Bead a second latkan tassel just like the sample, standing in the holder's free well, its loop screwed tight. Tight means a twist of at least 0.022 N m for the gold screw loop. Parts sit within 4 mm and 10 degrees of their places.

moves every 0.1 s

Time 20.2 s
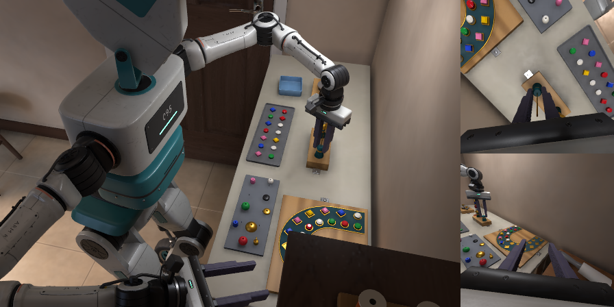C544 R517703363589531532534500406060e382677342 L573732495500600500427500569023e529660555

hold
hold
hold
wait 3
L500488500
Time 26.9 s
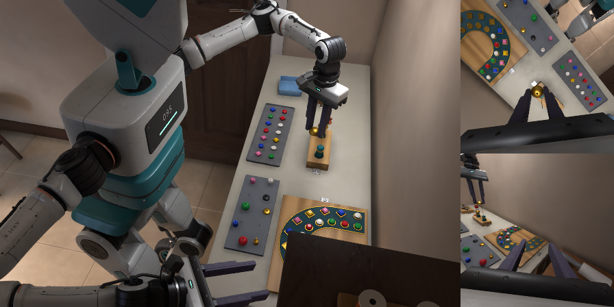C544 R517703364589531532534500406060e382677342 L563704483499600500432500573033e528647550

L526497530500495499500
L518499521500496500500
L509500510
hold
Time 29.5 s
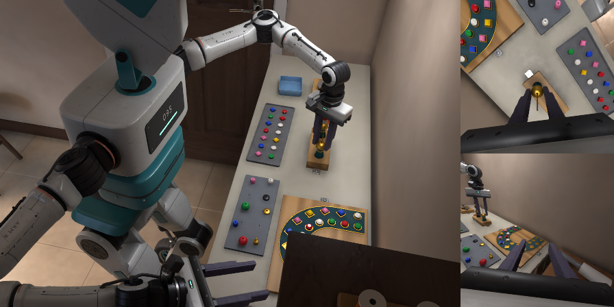C544 R517703363589531532534500406060e382677342 L573729495500600500427500569041e529658555

hold
hold
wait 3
L500489500
L500476500
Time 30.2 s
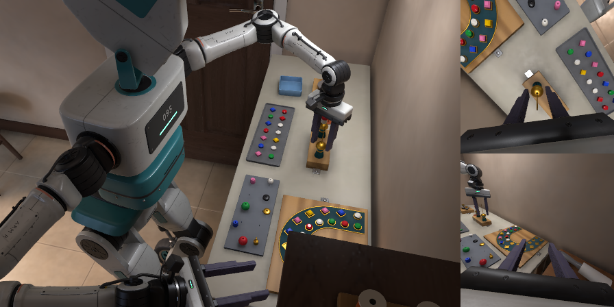C544 R517703364589531532534500406060e382677342 L573727495500600500427500569044e529657555

L500463500
L498455499
L493454496e496479496
L485460491500501500495
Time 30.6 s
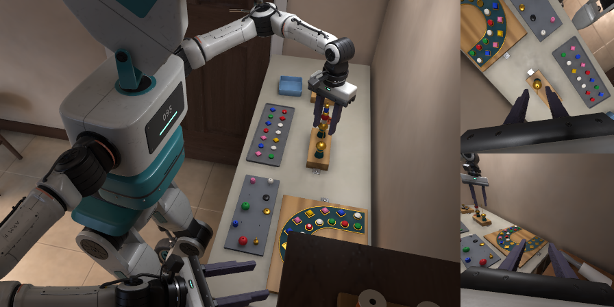C544 R517703364589531532534500406060e382677342 L572709494500600500427500569044e528650554

L472479483
L462499477500501500492
L460514477500501501500
L462523478500501501500
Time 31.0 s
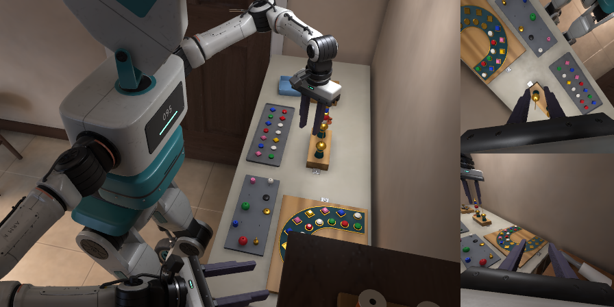C544 R517703363589531532534500406060e382677342 L557706485501600500428500570036e527648553

L464529479500502501500e503503495
L466532480500502501496
L467533480
L469534481499501500500
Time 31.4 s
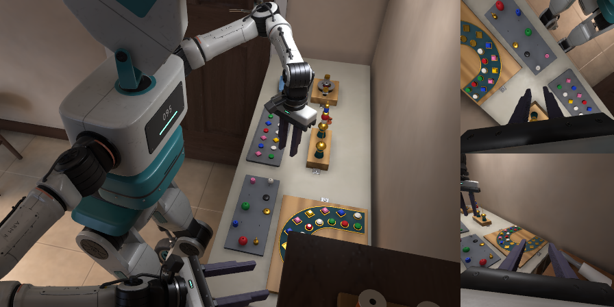C544 R517703363589531532534500406060e382677342 L542720476500600501430500571032e529650549

L474537484
L481539489
L490534494500501501500
L497524498
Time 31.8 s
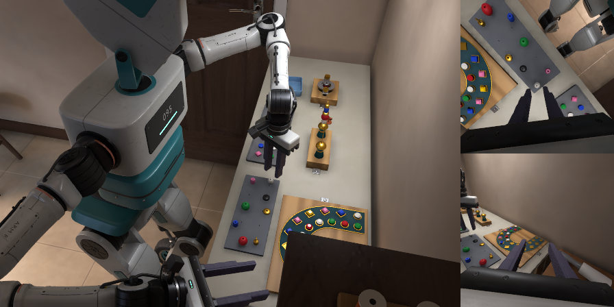C544 R517703363589531532534500406060e382677342 L533736471500600501431500572032e532656544

L500512500
L500503500
hold
hold
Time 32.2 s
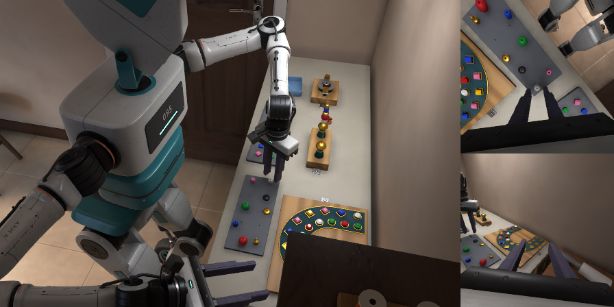C544 R517703363589531532534500406060e382677342 L533739470500600500431500572032e533658544

L500507500e500499499
L500513500
L500512500
L500509500
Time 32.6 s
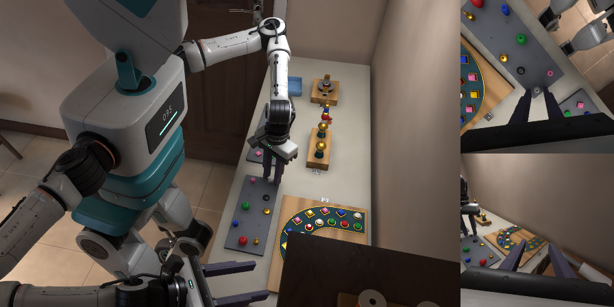C544 R517703363589531532534500406060e382677342 L533743470500600500431500572032e533659543

L500505500
hold
hold
L500500501500500500483
hold
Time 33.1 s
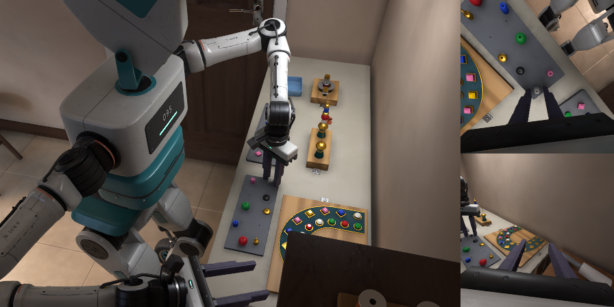C544 R517703363589531532534500406060e382677342 L533744471500600500431500572032e533659543

L500500500
hold
hold
hold
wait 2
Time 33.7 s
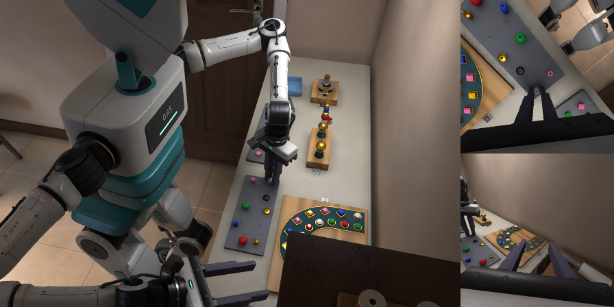C544 R517703363589531532534500406060e382677342 L533744470500600500431500572018e533659543

L500488500
L501474501
L507462504
L514455508500499500500
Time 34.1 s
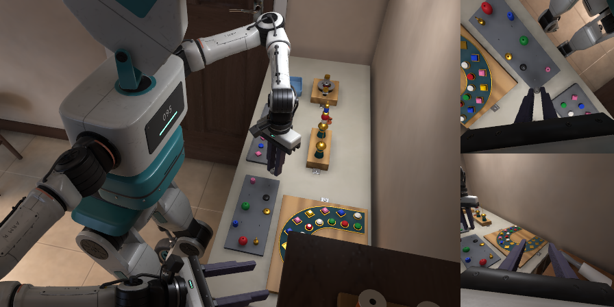C544 R517703363589531532534500406060e382677342 L535734471500600500431500572018e532655545

L523456513
L529460517500499500500e492486513
L532463520e492487512
L534464520500499500500e493489509
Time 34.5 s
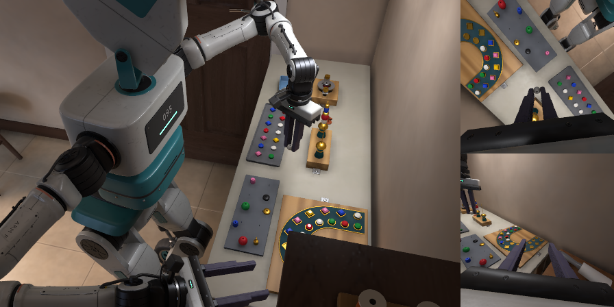C544 R517703364589531532534500406060e382677342 L548713480500600500430500571018e528649552

L536468521501498500500
L538472523
L541481525500499500500
L542490526500498499500
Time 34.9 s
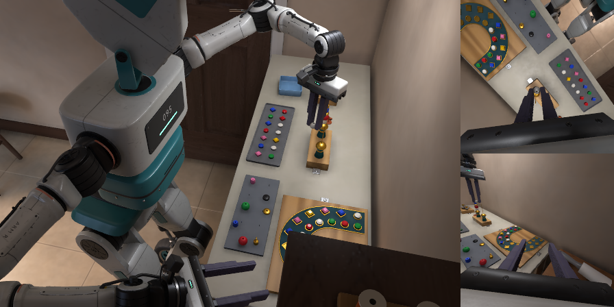C544 R517703363589531532534500406060e382677342 L566703490499600499428500569018e527647553

L534497521
L523499514
L512500507
hold
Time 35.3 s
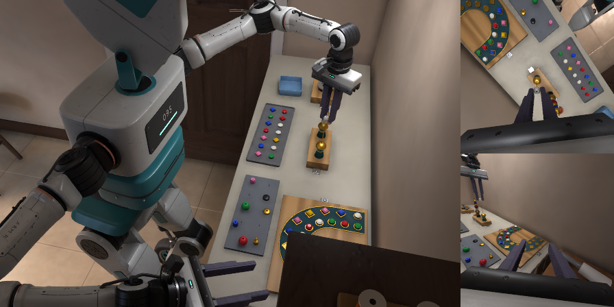C544 R517703363589531532534500406060e382677342 L574702496500600500428500569018e527648553

hold
hold
L500507499
L500513500
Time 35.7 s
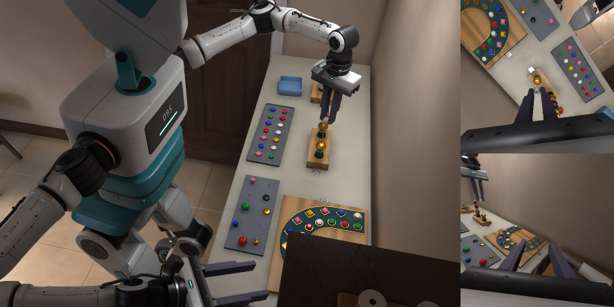C544 R517703363589531532534500406060e382677342 L574704496500600500427500569018e527649553

L500513500
L500510500e500500501
L499510500
L500512500
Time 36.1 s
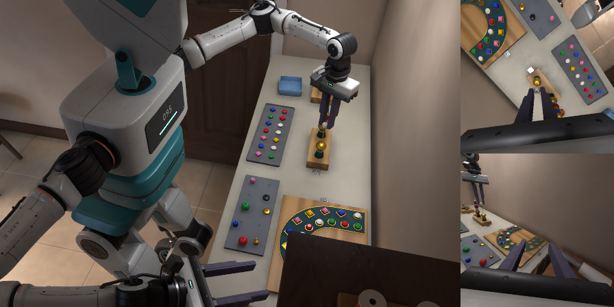C544 R517703363589531532534500406060e382677342 L574709496500600500427500569018e527650554

L500521500
L500528500
L500528500
L500525500
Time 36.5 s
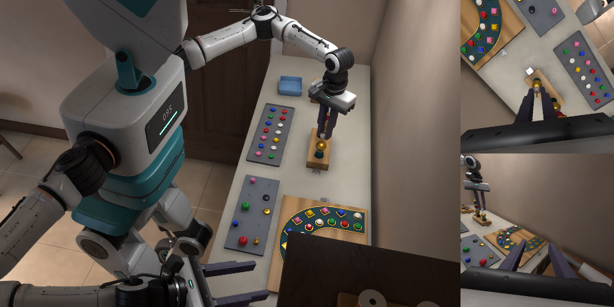C544 R517703364589531532534500406060e382677342 L574721496500600500427500569018e528654555

L500518500
L500511500
hold
hold
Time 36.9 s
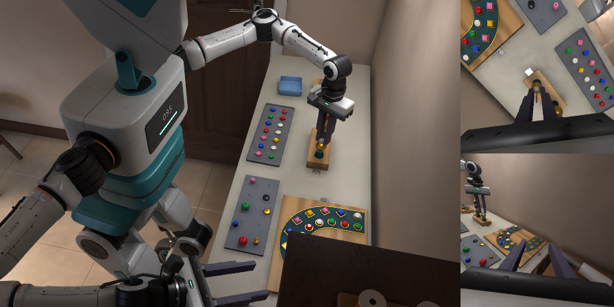C544 R517703363589531532534500406060e382677342 L574725496500600500427500569018e529657556

hold
hold
L500500500500500500511
hold
hold
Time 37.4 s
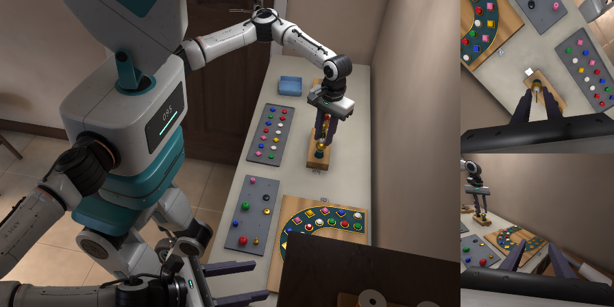C544 R517703363589531532534500406060e382677342 L574725496500600500427500569029e529657556

hold
hold
hold
L500489500
L500476500e498487498
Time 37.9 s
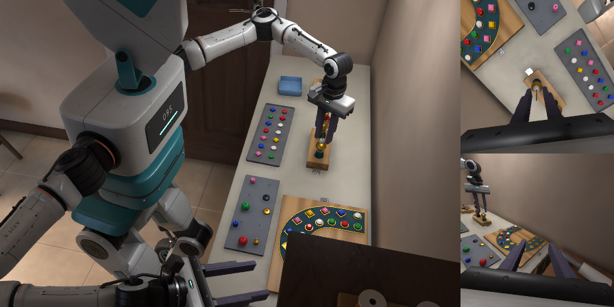C544 R517703364589531532534500406060e382677342 L574721496500600500427500569029e528656556

L500463499
L498456497
L490462487500501501500
L480473476500503501503
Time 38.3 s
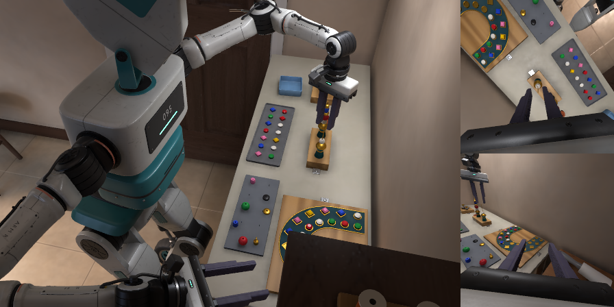C544 R517703364589531532534500406060e382677342 L571705492500600500428500570029e528649553

L473489467500504500500
L470502463500505500500e503493484
L469510462500505500500
L469512462500505500500
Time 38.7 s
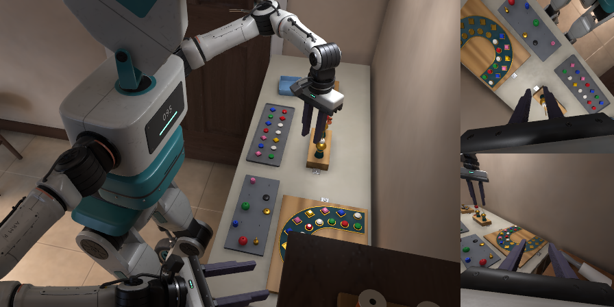C544 R517703363589531532534500406060e382677342 L558706475501600500434500575032e529646546

L469513462500505501500
L469514462500505501500
L470514462499505500500e504499472
L470514462499505500503e503498470
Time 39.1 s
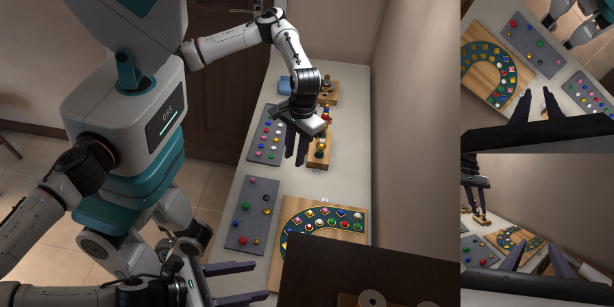C544 R517703363589531532534500406060e382677342 L544712458500600500440500580032e532646534

L470514462500505500500e502500468
L469515462500505500500e501503466
L470515462499505500500e500505465
L470514462499505501500e498504464
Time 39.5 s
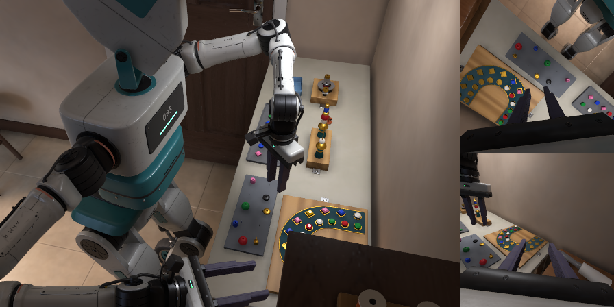C544 R517703363589531532534500406060e382677342 L531718441500600501446500584035e532647518

L470514463499505501500
L470514462500505500500
L470514462500505500500
L470515463499505500500
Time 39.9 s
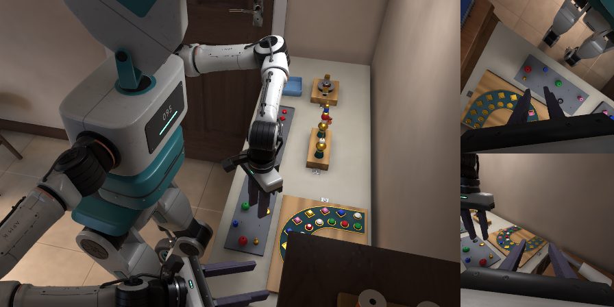C544 R517703363589531532534500406060e382676342 L518725424500600501453499588035e529650500

L473521467499504500500
L478526472499503500500e488511470
L487526483499502500500
L495521494
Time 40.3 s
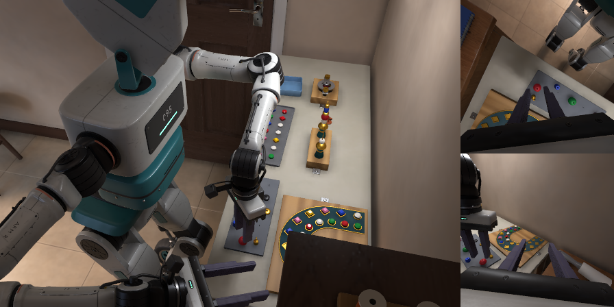C544 R517703363589531532534500406060e382677342 L510735414500600501456499590035e525655487

L500512500
hold
L500500500
hold
L500501500
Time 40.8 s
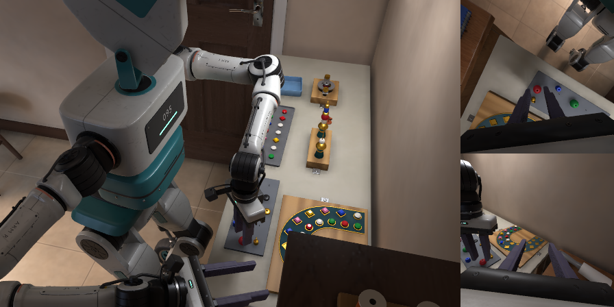C544 R517703363589531532534500406060e382677342 L510737414500600500456500590035e525656487

L500508500
L500515500
L500515500
L501511500
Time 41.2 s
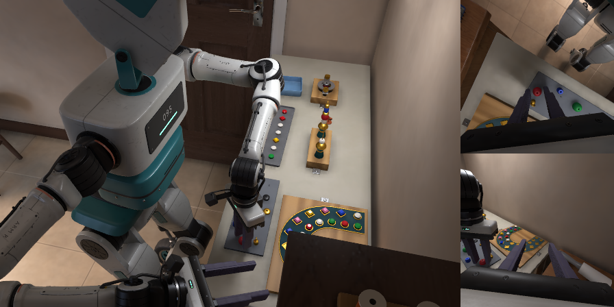C544 R517703363589531532534500406060e382677342 L510742414500600500456500590035e525659486

L500506500
hold
hold
L500500500500500500486
hold
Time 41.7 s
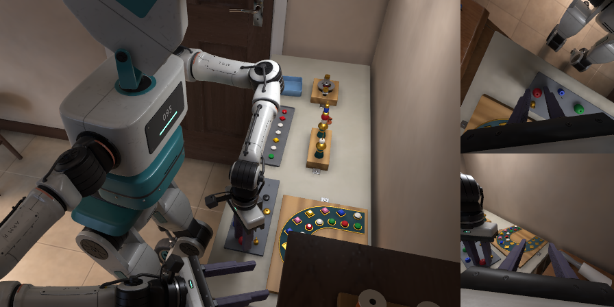C544 R517703363589531532534500406060e382677342 L509744414500600500456500590035e525660486

hold
hold
hold
hold
L500487500
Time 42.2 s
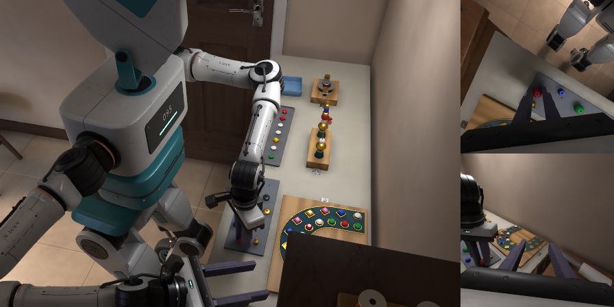C544 R517703363589531532534500406060e382677342 L510744414500600500456500590024e525660486

L502474502
L508465509500499500500
L515463519500498500500e506477522
L523469530500496500500
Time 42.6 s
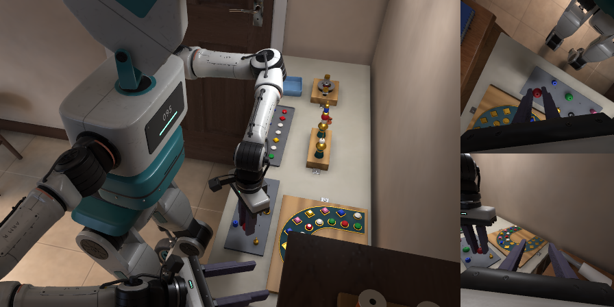C544 R517703363589531532534500406060e382677342 L513730418500600500455500589024e527652492

L529478536500495500500
L532483539501495500500
L532484540501495500500
L531484540501495500500e506492541
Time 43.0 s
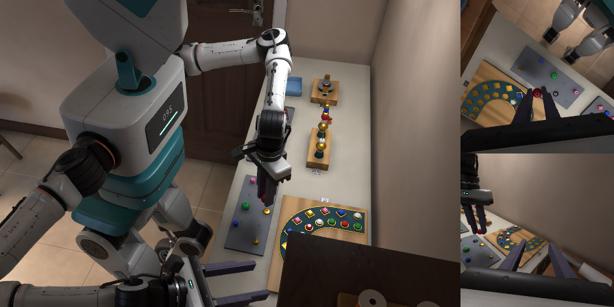C544 R517703364589531532534500406060e382677342 L525722433500600500449500586024e532649510

L532484539501495500500e503492540
L532484540501495500500e501495538
L532484540501494500500e499497537
L532484539500494500500e498498535
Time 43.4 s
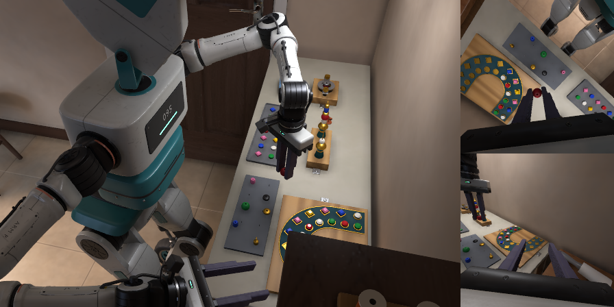C544 R517703363589531532534500406060e382677342 L540714453500600500441500581024e532646528

L532484539500495500500e496497532
L532483540501495500500
L531484539501495500500
L532485539500495500500
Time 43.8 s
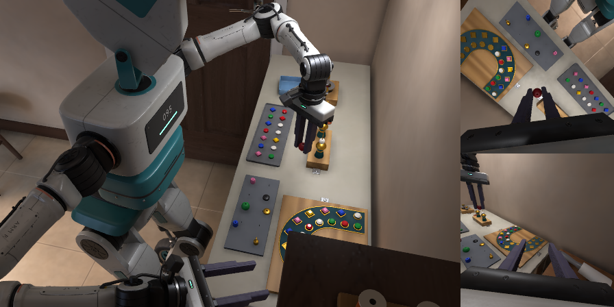C544 R517703363589531532534500406060e382677342 L554707471500600500435500576024e530646542

L533487540501494500500
L533491540501494500500
L531495538501495499500e495501516
L525498531501496499500e496500511
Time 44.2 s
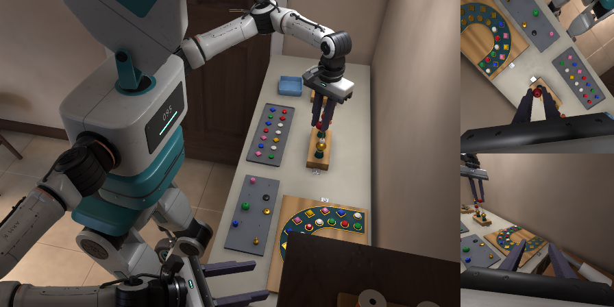C544 R517703363589531532534500406060e382677342 L567702487499600500430500571024e528647551

L517498521e497501507
L508500511500499500500e499501504
L503500503
hold
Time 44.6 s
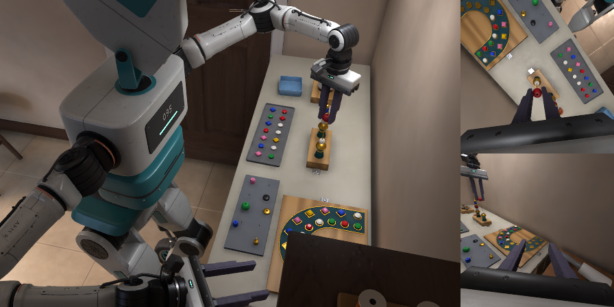C544 R517703364589531532534500406060e382677342 L573702495500600500427500569024e527647553

hold
hold
hold
L499507499
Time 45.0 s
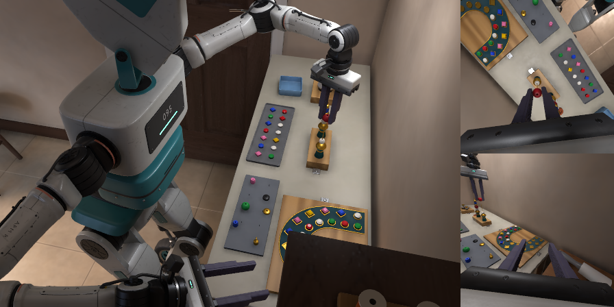C544 R517703363589531532534500406060e382677342 L573702495500600500427500569024e527647553

L499513499
L500514500
L500511500
L500513500
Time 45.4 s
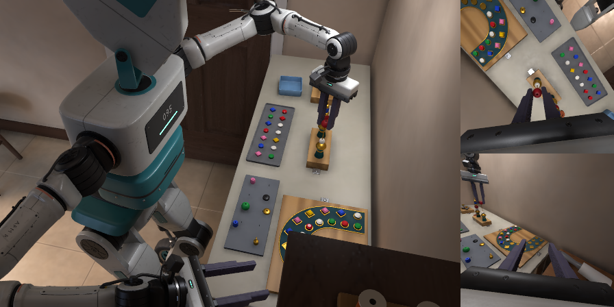C544 R517703363589531532534500406060e382677342 L573708494500600500427500569024e528649553

L500517500
L500523500
L500526500
L500521500
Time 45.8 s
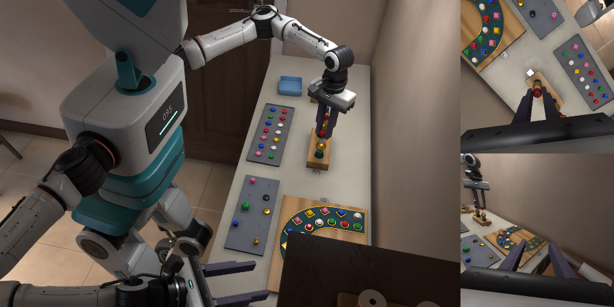C544 R517703364589531532534500406060e382677342 L573718494500600500427500569024e528654554

L500513500
hold
L500501501
hold
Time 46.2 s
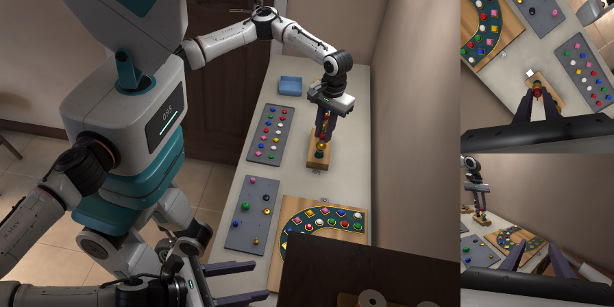C544 R517703363589531532534500406060e382677342 L573720494500600500427500569024e529655555

L500500500
L500500500500500500511
hold
hold
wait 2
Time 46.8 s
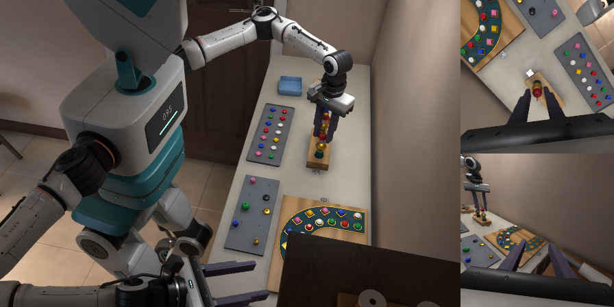C544 R517703363589531532534500406060e382677342 L573720495500600500427500569035e528655555

hold
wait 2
L500488500e499492498
L500475499
L497463496
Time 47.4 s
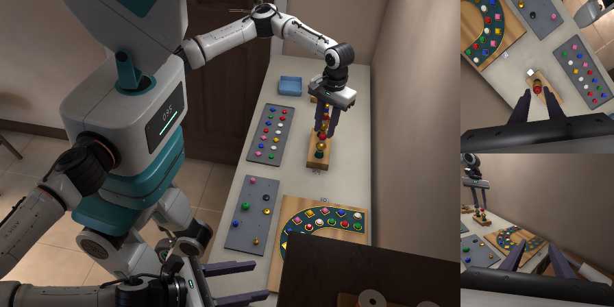C544 R517703363589531532534500406060e382677342 L573715494500600500427500569035e528652554

L493459492500501500500
L482472480500506500500
L472491468501511500500e502490486
L468505462501513500500e504494483
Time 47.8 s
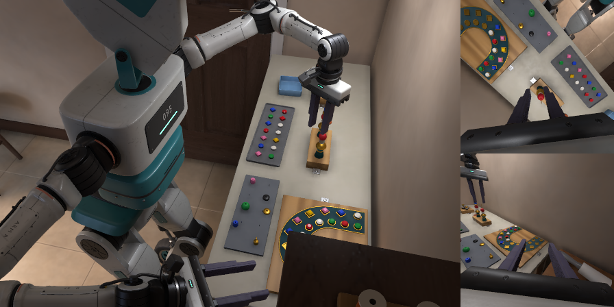C544 R517703364589531532534500406060e382677342 L564704484500600500436500576035e528647550

L468513462500513500500e505499482
L468518464500512500500e506503481
L469520464499512501500e507504479
L470521464499512501500e507505477
